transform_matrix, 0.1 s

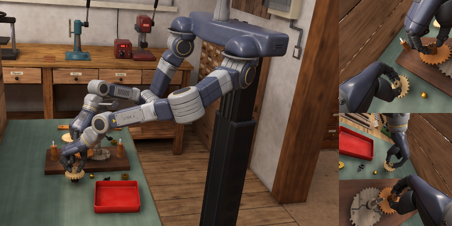R 545 -83 87, -1 -1 -100, 79 62 -1, 15, tips 15 30 124, 24 61 125, 7 61 126, -10 40 64, -21 39 58. L 612 50 72, 0 0 -100, -80 60 0, 14, tips 15 -31 124, 23 -61 125, 6 -59 125, -10 -43 56, -22 -42 51. Base. Camera 870 1187 777, -44 -81 -38, -89 45 9
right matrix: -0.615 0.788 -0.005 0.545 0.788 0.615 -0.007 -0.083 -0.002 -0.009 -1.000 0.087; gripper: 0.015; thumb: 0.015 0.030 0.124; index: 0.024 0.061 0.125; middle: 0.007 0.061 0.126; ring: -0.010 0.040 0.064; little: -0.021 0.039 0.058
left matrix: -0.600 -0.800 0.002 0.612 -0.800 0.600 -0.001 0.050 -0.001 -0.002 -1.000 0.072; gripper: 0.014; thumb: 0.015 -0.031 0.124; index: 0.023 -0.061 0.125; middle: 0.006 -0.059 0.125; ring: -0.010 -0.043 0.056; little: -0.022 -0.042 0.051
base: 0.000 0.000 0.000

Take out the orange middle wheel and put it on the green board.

right matrix: -0.615 0.788 -0.006 0.545 0.788 0.615 -0.007 -0.084 -0.002 -0.009 -1.000 0.087; gripper: 0.000; thumb: 0.015 0.037 0.122; index: 0.023 0.057 0.124; middle: 0.007 0.056 0.124; ring: -0.010 0.040 0.061; little: -0.020 0.039 0.055
left matrix: -0.600 -0.800 0.003 0.613 -0.800 0.600 0.000 0.051 -0.002 -0.003 -1.000 0.066; gripper: 0.000; thumb: 0.016 -0.041 0.121; index: 0.022 -0.055 0.123; middle: 0.006 -0.055 0.123; little: -0.021 -0.042 0.051
